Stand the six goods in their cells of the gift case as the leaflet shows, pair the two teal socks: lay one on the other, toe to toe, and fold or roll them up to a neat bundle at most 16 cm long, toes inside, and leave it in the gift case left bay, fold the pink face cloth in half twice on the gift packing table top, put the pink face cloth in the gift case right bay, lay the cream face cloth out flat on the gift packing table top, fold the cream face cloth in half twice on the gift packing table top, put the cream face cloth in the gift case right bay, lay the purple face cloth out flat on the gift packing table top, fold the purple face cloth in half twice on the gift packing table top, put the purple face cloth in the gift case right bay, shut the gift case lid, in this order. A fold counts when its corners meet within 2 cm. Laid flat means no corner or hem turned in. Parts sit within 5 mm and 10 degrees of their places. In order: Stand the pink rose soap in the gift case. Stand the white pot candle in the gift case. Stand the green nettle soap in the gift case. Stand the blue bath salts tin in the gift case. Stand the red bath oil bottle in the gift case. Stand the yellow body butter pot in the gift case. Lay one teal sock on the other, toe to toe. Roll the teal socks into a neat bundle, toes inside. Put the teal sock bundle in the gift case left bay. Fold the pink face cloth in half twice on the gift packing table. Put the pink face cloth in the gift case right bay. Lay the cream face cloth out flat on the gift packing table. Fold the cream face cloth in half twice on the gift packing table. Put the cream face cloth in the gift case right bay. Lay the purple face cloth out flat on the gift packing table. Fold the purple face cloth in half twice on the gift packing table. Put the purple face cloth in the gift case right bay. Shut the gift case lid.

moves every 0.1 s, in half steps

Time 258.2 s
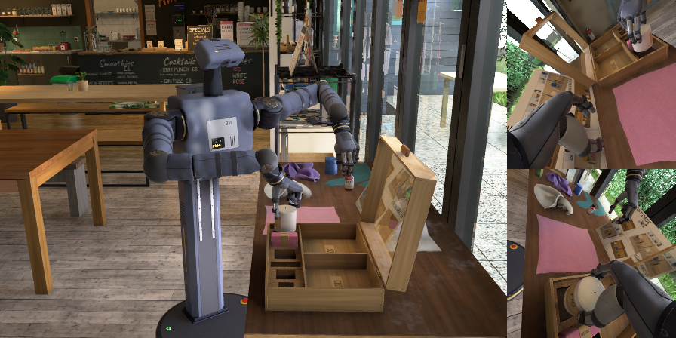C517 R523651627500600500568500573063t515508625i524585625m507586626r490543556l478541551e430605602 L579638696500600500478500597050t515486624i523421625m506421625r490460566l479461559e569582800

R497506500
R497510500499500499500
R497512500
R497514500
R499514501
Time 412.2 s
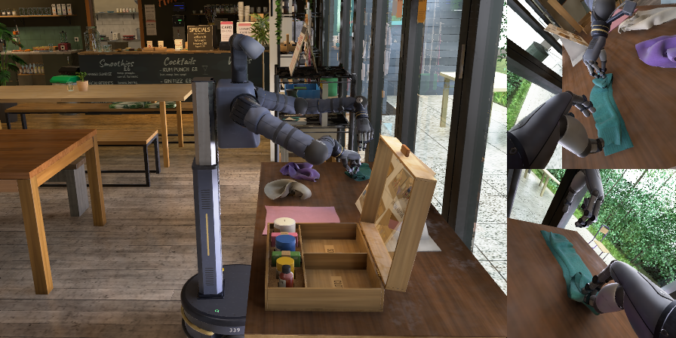C517 R608674803526596513586471542000t514538625i525547625m506551625r490542557l478542551e555625708 L625657851500600500497500600050t515486625i524421625m506420626r490460566l479461560e553615897

R507472511496486505500 L503510551500508500500
R509476513496484507500r500501499 L502510547500508500500
R511480512496484507500r500501499 L503508537500506500500
R510482514496484507500 L502504526500504500500
R508486513496484507500e516466509 L501502517
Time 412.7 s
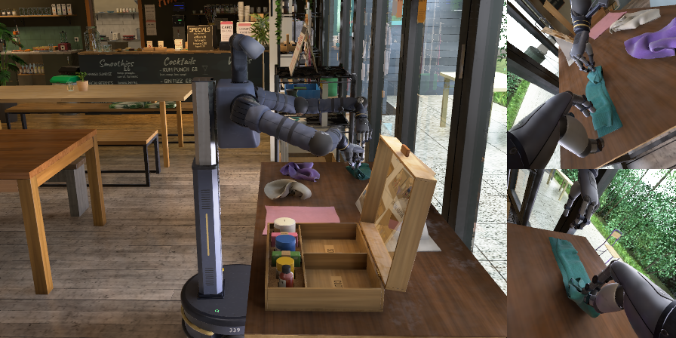C517 R610668807518598512581479555000t514538625i525547625m506551625r490543556l478542551e559617710 L625659861500600499503501600050t515486625i524421625m506420626r490460566l479461560e553615897

R509488513496484507500e514468509 L500502508502502501500
R509488511496484505500e514470510
R509490511496484507500 L500500500
R509490513496486507500
R509490513496486505500
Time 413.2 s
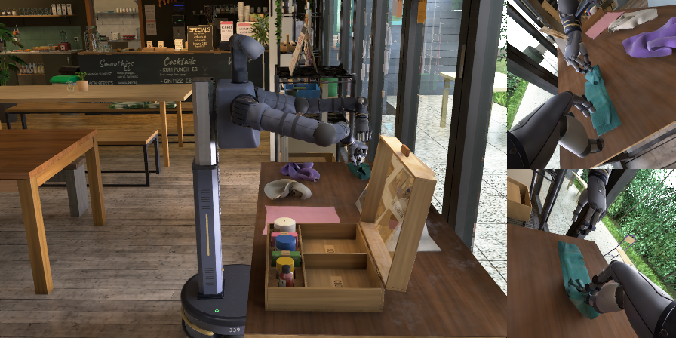C517 R612666810511599510574486566000t514538625i525547625m506551625r490543556l478542551e563609713 L625660862500600500504500600050t515486625i524421625m506420626r490460566l479461560e553614897

R509492513494484505500
R510492514494484505500
R509494511494484506500
R509496511494484506500
R509496513494484505500
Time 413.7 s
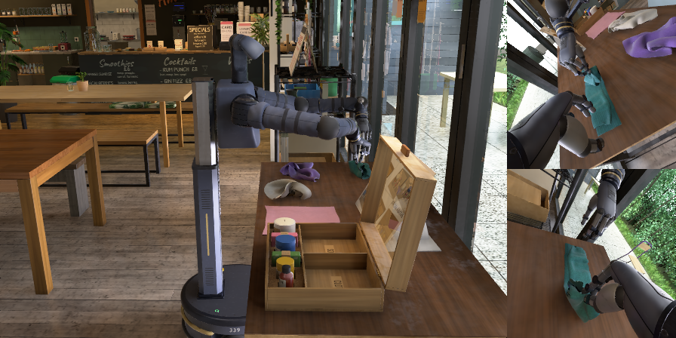C517 R615664813504600505562494578000t514538625i525547625m506551625r490543556l478542551e566603719 L625660862500600500504500600050t515486625i524421625m506420626r490460566l479461560e553614897

R509496513494486505500
R509498513494486505500e510488528
R510498514492484504500e508490528
R509498513492484504500e508492528
R509500513494484505500
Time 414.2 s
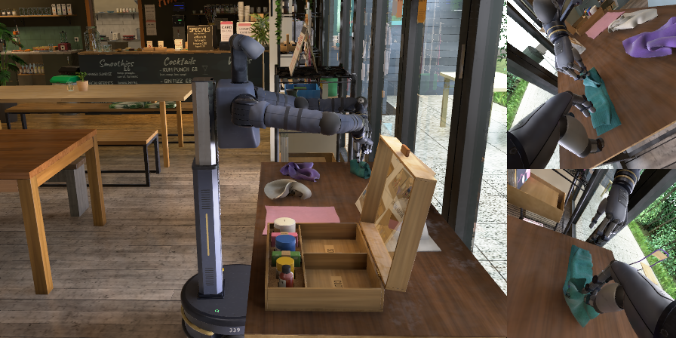C517 R617664816499600499551501586000t514538625i525547625m506551625r490543556l478542551e568601726 L625660862500600500504500600050t515486625i524421625m506420626r490460566l479461560e553614897

R509500513495486503500
R509502513493486502500
R509504513492484504500
R509504513492484504500
R509506513493484502500
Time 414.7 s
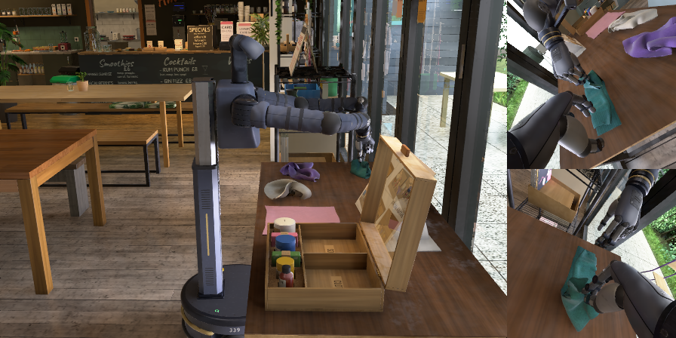C517 R620665820497600492537508592000t514538625i525547625m506551625r490543556l478542551e570603735 L625660862500600500504500600050t515486625i524421625m506420626r490460566l479461560e553615897

R509506513493484502500
R507506513491486501500
R507510513491486501500
R509512513493484502500
R508518515493484502500
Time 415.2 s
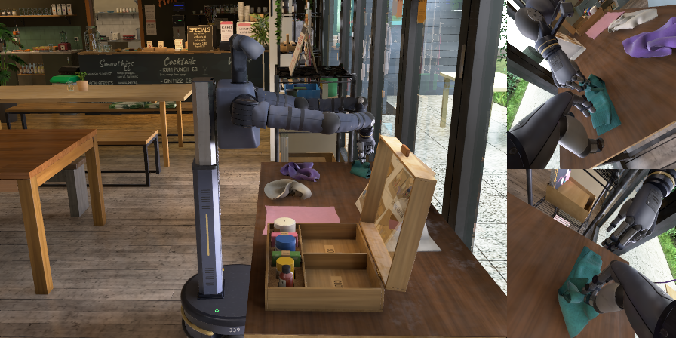C517 R621667823496599485525515596000t514538625i525547625m506550625r490543556l478542551e570605745 L625660862500600500504500600050t515486625i524421625m506420626r490460566l479461560e553615897

R509520513491484501500
R505522510494488500500
R504524508496492501500
R503520505496494499500
R501514503498496499500
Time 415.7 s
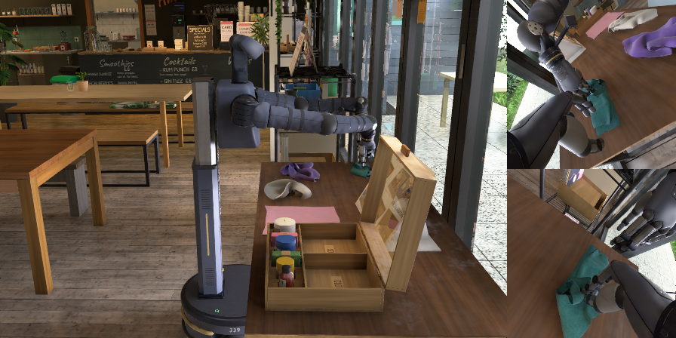C517 R623673825497598479514521597000t514538625i525547625m506550625r490543556l478542551e569608756 L625660862500600500504500600050t515486625i524421625m506420626r490460566l479461560e553615897

R500508500
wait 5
Ri495491496
Rt503517494i497496498m500496497r500499502l500499501
Rt502504497i498506500m500505499r500499504l501497503
R500500500t501494499i500514501m500512500r500498508l501498507
